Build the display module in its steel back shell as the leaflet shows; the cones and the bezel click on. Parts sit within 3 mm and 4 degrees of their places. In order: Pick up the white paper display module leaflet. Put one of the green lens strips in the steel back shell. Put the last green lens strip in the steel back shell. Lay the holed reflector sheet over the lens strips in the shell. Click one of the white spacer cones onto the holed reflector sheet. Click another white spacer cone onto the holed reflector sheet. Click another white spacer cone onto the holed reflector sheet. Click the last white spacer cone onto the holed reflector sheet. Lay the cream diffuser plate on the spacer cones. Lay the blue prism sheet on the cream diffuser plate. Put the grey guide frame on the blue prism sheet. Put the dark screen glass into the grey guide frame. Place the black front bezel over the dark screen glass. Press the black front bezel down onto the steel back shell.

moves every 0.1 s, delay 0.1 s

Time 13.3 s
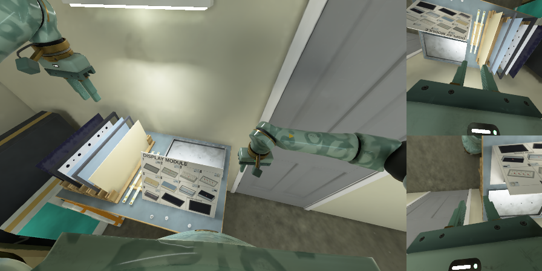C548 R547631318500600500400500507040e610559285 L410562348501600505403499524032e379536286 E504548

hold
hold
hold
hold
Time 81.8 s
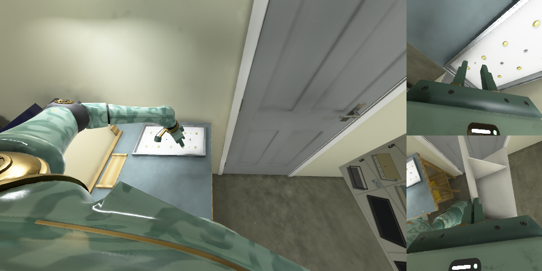C551 R636558259497590543599509487003e617515166 L469650355516599502442507581031e407564319 E522551

L480492450492495506500
L480494450493495506500
L480495449494495506497
L480497449494495507500
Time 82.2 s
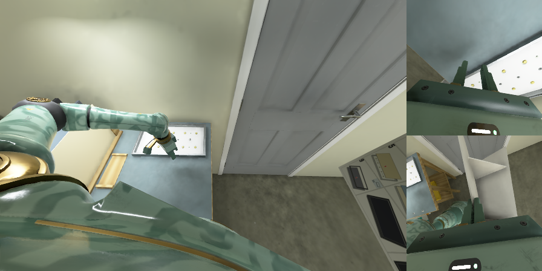C551 R636558259497590543599509487003e617514166 L460646334507600494435509575031e397559315 E522551

L480499450494495507500
L481500450494494506500
L481502450494494506500
L481504450495494507500
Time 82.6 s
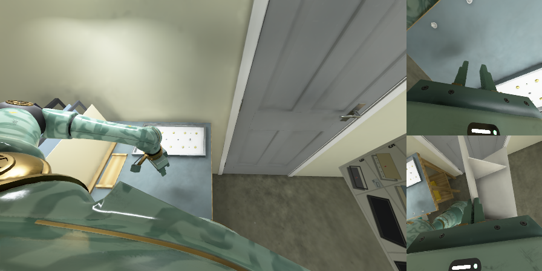C551 R636558259497590543599509487003e617514166 L452646312498599487428508569028e391557309 E522551

L481506450495494507500
L481508451494493508500
L482513453494492508500
L484518456494491509500
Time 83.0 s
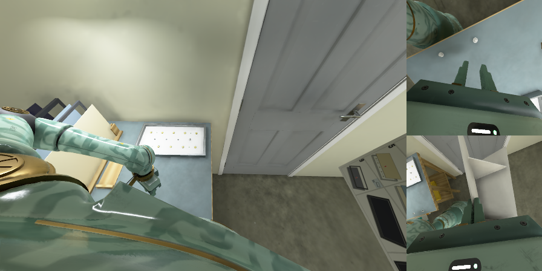C551 R636558259497590543599509487003e617514166 L443649291489597479421504561028e387558305 E522551

L487517466494492508500e506512501
L493511480496495505500
L497505491
hold
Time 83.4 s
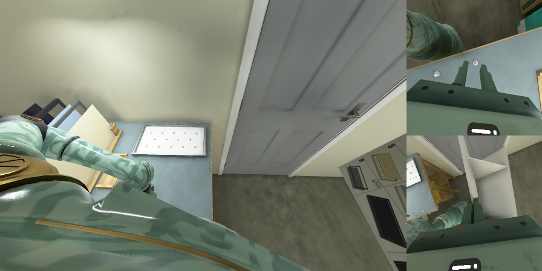C551 R636558259497590543599509487003e617514166 L439655278482594471415500552028e389563305 E522551

L499500500
hold
hold
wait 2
L501500500
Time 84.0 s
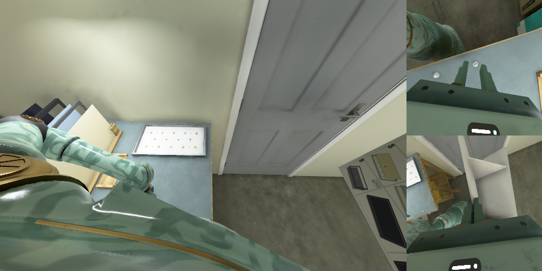C551 R636558259497590543599509487003e617514166 L438656278482594471415500552028e389564304 E522551

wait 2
L500500500
hold
L499502500
L496512503
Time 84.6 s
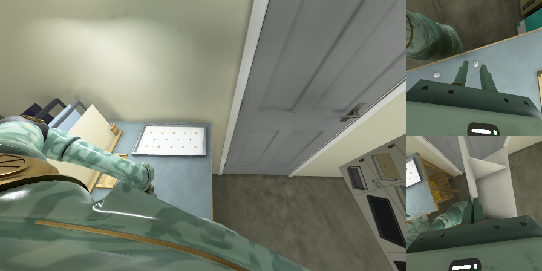C551 R636558259497590543599509487003e617514166 L439656278482594471415500552028e389564305 E522551

L494523505
L495527504
L497526502
L499520501
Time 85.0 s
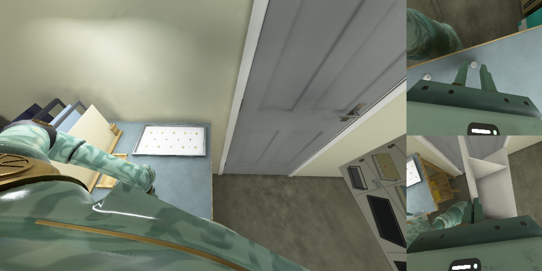C551 R636558259497590543599509487003e617514166 L437665280482594471415500552028e391567304 E522551

L500513500
L500507500
hold
hold
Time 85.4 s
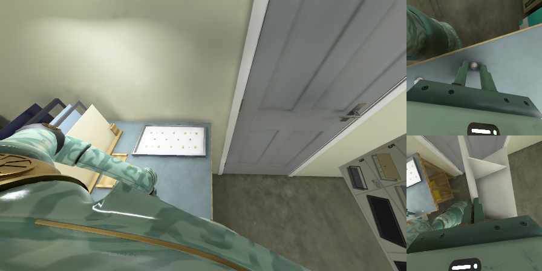C551 R636558259497590543599509487003e617514166 L437671280482594471415500552028e393571305 E522551

L500499500500500500472
hold
hold
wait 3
L499486500
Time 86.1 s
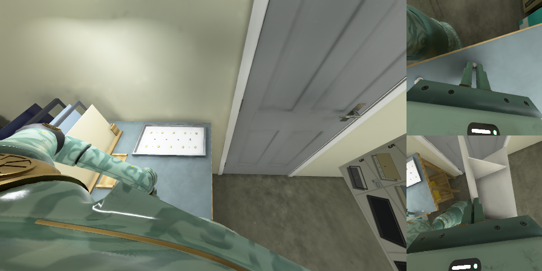C551 R636558259497590543599509487003e617514166 L437671280482594471415500552011e393571305 E522551

L499472501500501500500
L501469507500507500500
L502471514500514500500
L503474519500517501500
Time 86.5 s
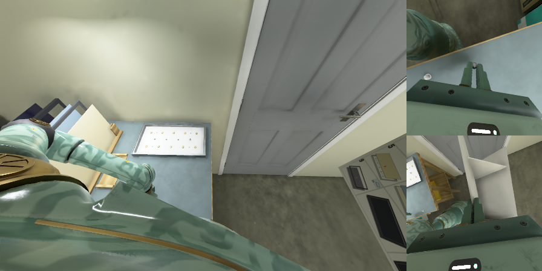C551 R636558259497590543599509487003e617515166 L437661281481594472417500556011e390566305 E522551

L503478522500517501500
L503481524500518501500
L504482525500518501500
L504484526500518501500
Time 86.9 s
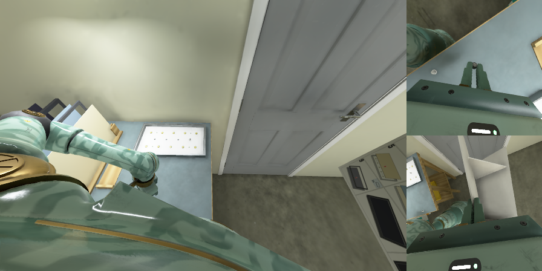C551 R636558259497590543599509487003e617514166 L439651291474594478435500576011e391562308 E522551

L504486527500518500500
L505487528501518500500
L505489529501518500500e509493511
L506491531500517500500e510494511
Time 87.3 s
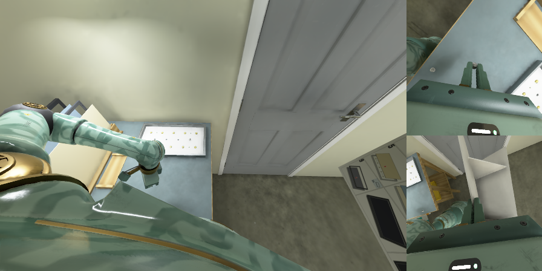C551 R636558259497590543599509487003e617514166 L441645302469594486458500591011e394560311 E522551

L506492532500517501500
L506493533501518500500
L506495534501518500500
L507497534500517500500
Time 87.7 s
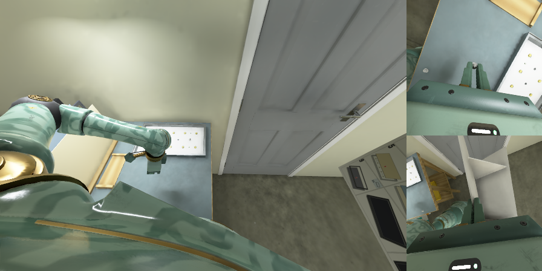C551 R636558259497590543599509487003e617514166 L444641317466594495483499599011e397557315 E522551

L507498535500517500500
L507499536501518500500
L507500536501518500500
L508502535500518500500
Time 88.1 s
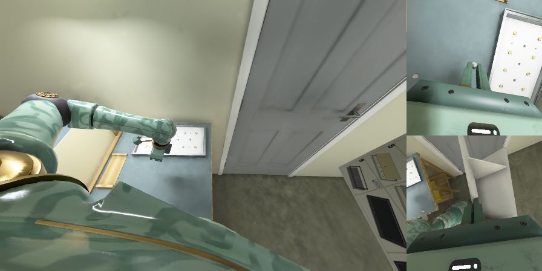C551 R636558259497590543599509487003e617514166 L447640332466594504510500599011e402558318 E522551

L508504535500518499500
L508505535501518499500
L507507535501518500500
L508509534501518500500
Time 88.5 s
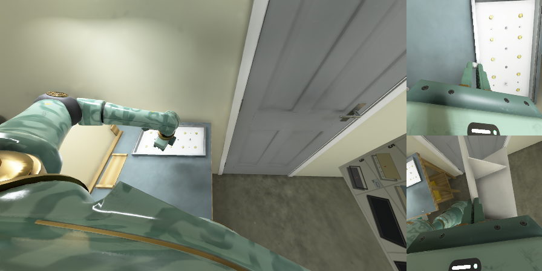C551 R636558259497590543599509487003e617514166 L451642348468594512536500593011e406559321 E522551

L508510534501518500500
L508511533501518499500
L507512532500518499500
L506515530500518500500
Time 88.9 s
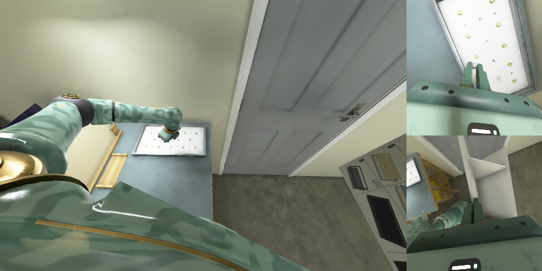C551 R636558259497590543599509487003e617514166 L454646363473594521560500580011e411562323 E522551

L507518529501518500500
L507521527501518499500
L506523524501517499500
L504526518500514500500
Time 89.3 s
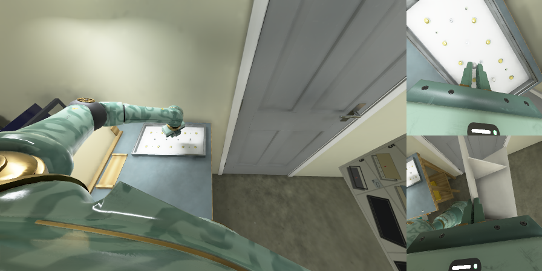C551 R636558259497590543599509487003e617514166 L458654376479594527579500561011e418567324 E522551

L503527512500510500500
L502519506501505500500
L500510501
hold
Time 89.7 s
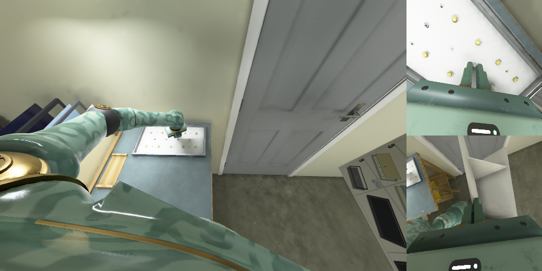C551 R636558259497590543599509487003e617514166 L459664382483594530588500548011e425572323 E522551

L499501499
hold
hold
L502503497
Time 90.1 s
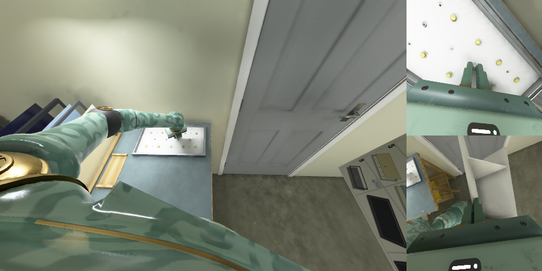C551 R636558259497590543599509487003e617514166 L459665382484594530588500548011e426573323 E522551

L505506495
L505507495
L503507496
L501508498
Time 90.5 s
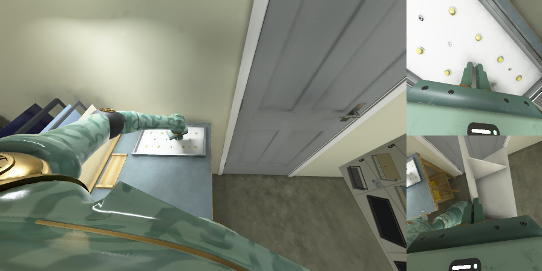C551 R636558259497590543599509487003e617514166 L461668380483594530588500548011e427574323 E522551

L500508500
L499509500
L499512501
L498513501499501499500
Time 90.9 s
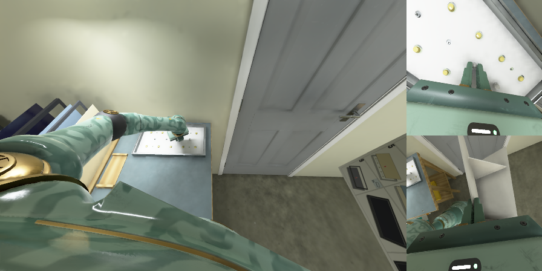C551 R636558259497590543599509487003e617515167 L461670381483594531588500548011e428576324 E522551

hold
hold
hold
L499509501
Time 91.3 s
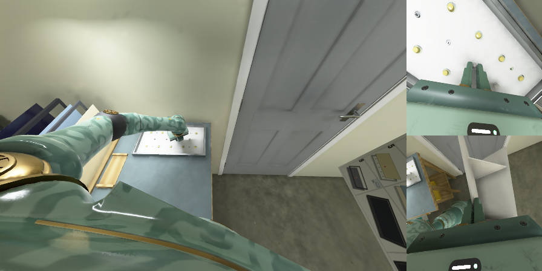C551 R636558259497590543599509487003e617515167 L461670381484594531588500547011e428576324 E522551

L499506500e502499502
L499503500
L500500499
L500499499
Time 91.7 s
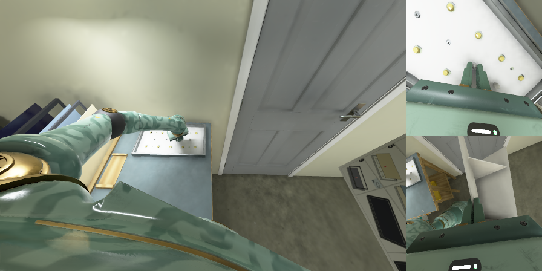C551 R636558259497590543599509487003e617514166 L461669380484594530588500547011e428574323 E522551

hold
hold
L500500500500499500518
L500498500499499500519
L499487499499500500500
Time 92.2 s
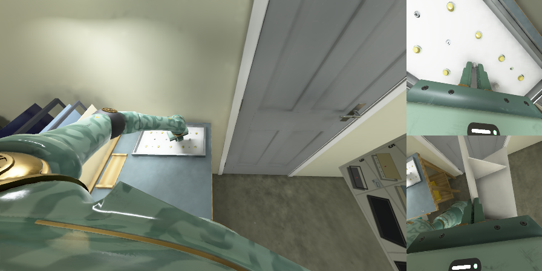C551 R636558259497590543599509487003e617514166 L461669380484594530588500548028e428574323 E522551

L500474497
L501469486497502499500
L502468472493504498500
L503473460490506498500
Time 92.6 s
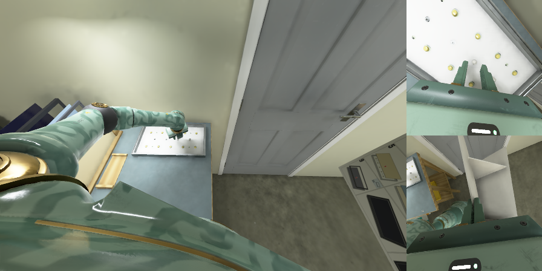C551 R636558259497590543599509487003e617514166 L462660377485595528588500547030e422569324 E522551

L504480452489506498500
L504485447489506498500
L504488446490507498500
L504491446490507498500
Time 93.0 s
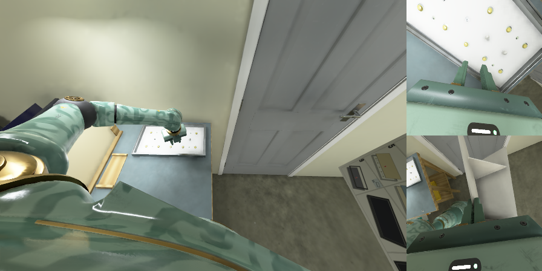C551 R636558259497590543599509487003e617514166 L463650358490598515592504538030e410563322 E522551

L504493445490507497500
L504495445490507497500
L504497444490507498500e492497496
L504499444491507498500
